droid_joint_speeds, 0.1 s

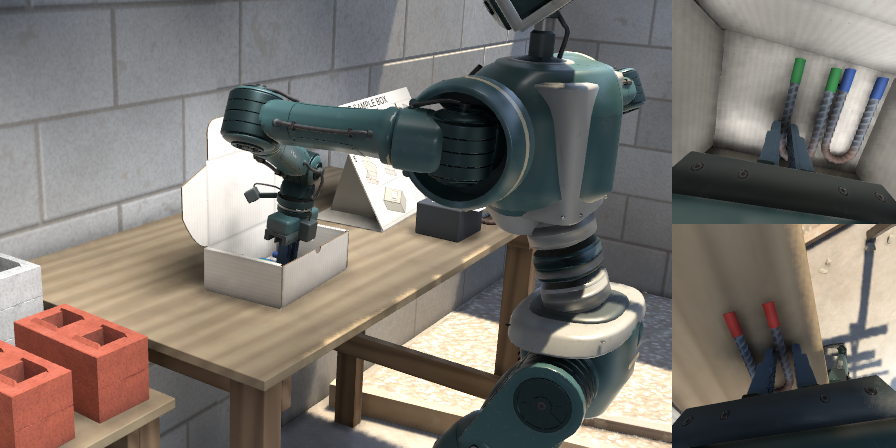R joints 100 96 -126 80 -86 64 -102, 291 -636 792, 0 0 -100, -100 8 0, 23. L joints 92 14 -117 91 -97 62 -97, 470 31 808, 14 1 -99, 6 -100 0, 11. Torso joints 370. Base. Camera -424 1324 1398, 50 -82 -30, -85 -53 4

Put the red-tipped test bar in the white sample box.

[0.00, 0.01, 0.01, 0.01, -0.02, 0.00, 0.01, 1.00, -0.05, 0.00, -0.03, -0.02, -0.05, -0.05, -0.04, 1.00, 0.004, 0.000, 0.000, 0.00]
